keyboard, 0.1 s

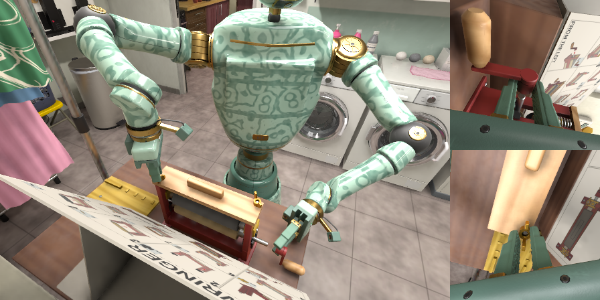R -163 409 398, 0 100 0, 12 0 -99, 15. L 137 541 283, -72 5 -69, -3 -100 -5, 22. Base. Camera 619, 1 64 77, 100 -1 0

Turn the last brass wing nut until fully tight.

R> z17 L> x22
